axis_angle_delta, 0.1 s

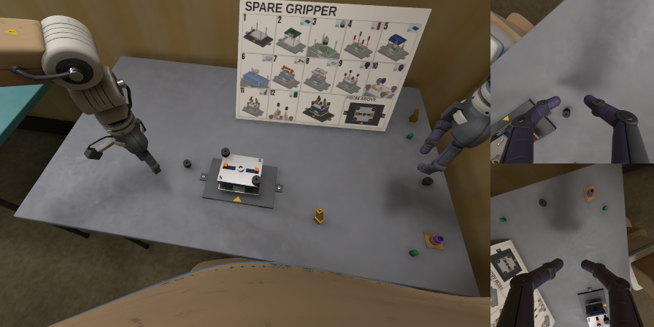R 303 -394 217, 0 0 -100, -85 52 0, 27, tips 0 -22 145, 0 22 146. L 404 215 111, -1 0 -100, 73 68 -1, 36, tips 0 26 146, 0 -26 146. Base. Head -5 60. Camera 87 -7 624, 50 -4 -87, -8 -100 0

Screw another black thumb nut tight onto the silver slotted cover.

right position: 0.0 0.0 0.0; rotation: 0.84 0.55 -0.03 0.1; gripper: 2.7; thumb: 0.0 0.0 0.0; index: 0.0 0.0 0.0
left position: 2.2 -4.0 -2.2; rotation: 0.00 -0.02 1.00 19.0; gripper: 3.6; thumb: 0.0 0.0 0.0; index: 0.0 0.0 0.0
base: 0.0 0.0 0.0
